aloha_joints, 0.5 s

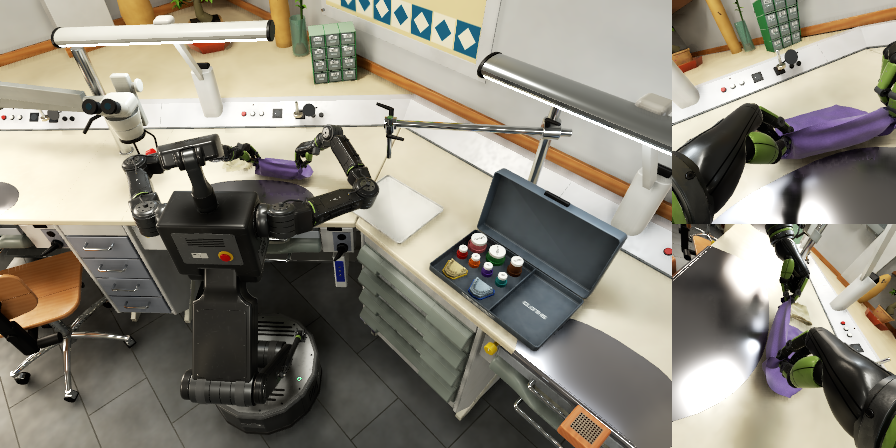R joints 72 55 -60 90 111 -72 -40, 504 -207 84, -1 16 -99, 33 93 15, 0, tips 17 56 118, 25 58 126, 5 44 120, -10 43 56, -22 42 51. L joints 86 35 -86 112 45 -60 90, 525 -2 88, 13 -43 -89, -98 7 -18, 0, tips 19 -54 119, 30 -55 126, 5 -42 119, -10 -43 56, -22 -42 51. Torso joints 354. Base. Camera -938 -536 1235, 69 10 -71, 8 -99 -6
[1.509, 0.607, -1.494, 1.952, 0.791, -1.048, 1.567, 0.00, 0.019, -0.054, 0.119, 0.030, -0.055, 0.126, 0.005, -0.042, 0.119, -0.010, -0.043, 0.056, -0.022, -0.042, 0.051, 1.262, 0.957, -1.041, 1.568, 1.936, -1.253, -0.693, 0.00, 0.017, 0.056, 0.118, 0.025, 0.058, 0.126, 0.005, 0.044, 0.120, -0.010, 0.043, 0.056, -0.022, 0.042, 0.051, 0.354, 0.000, 0.000, 0.000]

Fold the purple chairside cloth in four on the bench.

[1.548, 0.524, -1.473, 1.663, 1.117, -0.984, 1.284, 0.00, 0.020, -0.073, 0.107, 0.020, -0.037, 0.117, 0.005, -0.037, 0.116, -0.010, -0.043, 0.056, -0.021, -0.041, 0.052, 1.289, 0.900, -1.041, 1.499, 1.860, -1.252, -0.815, 0.00, 0.020, 0.073, 0.106, 0.020, 0.039, 0.118, 0.005, 0.039, 0.117, -0.010, 0.043, 0.056, -0.021, 0.041, 0.052, 0.354, 0.000, 0.000, 0.000]
